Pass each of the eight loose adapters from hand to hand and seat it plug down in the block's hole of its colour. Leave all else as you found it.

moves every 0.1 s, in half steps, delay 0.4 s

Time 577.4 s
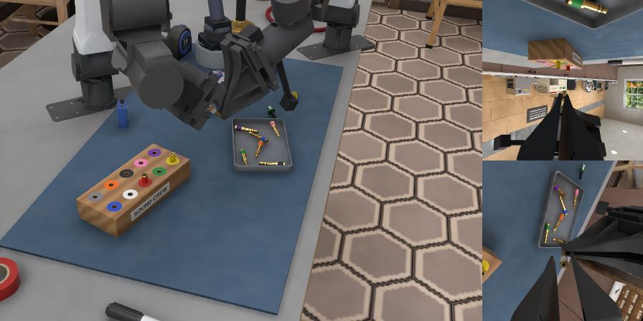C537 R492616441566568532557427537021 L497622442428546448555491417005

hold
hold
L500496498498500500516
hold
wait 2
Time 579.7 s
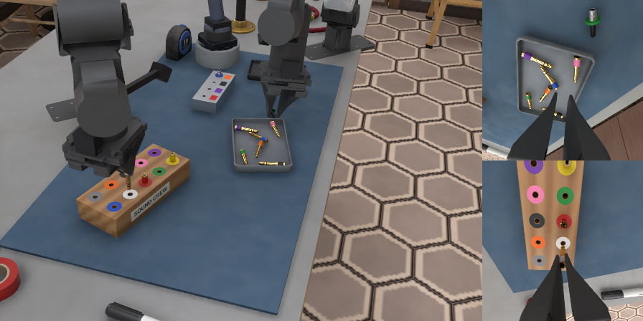C537 R463625409501600504592501461008 L521634464496599484598507517015

hold
R500506500 L500514500
R500512502 L500528500
R500514500 L500532500500500500500
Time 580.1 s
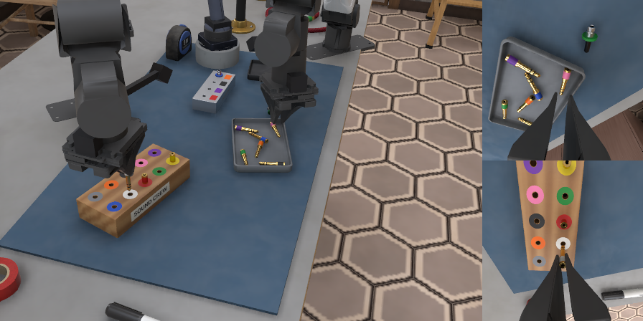C537 R463625409501600504592501461008 L523637466505600491595498532015

R500514500 L500528500
R500516500 L500520500
R500518500 L500514500
R500512500500500500500
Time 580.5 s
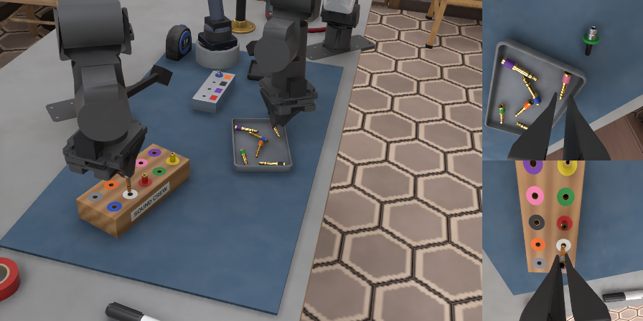C537 R463627409501600505592501461008 L523640466505600492595498532015

hold
hold
L502506502502500500485
hold
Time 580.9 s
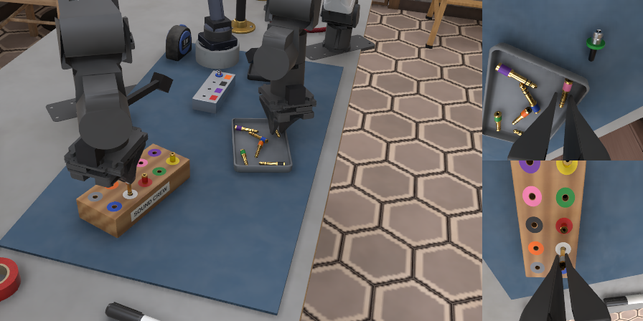C537 R463629409501600504592501461008 L522643466504600491595499532015

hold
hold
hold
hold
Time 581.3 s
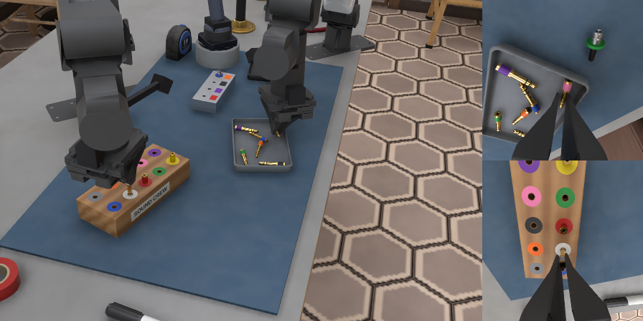C537 R463630409501600504592500461008 L523643466504600491595499532011

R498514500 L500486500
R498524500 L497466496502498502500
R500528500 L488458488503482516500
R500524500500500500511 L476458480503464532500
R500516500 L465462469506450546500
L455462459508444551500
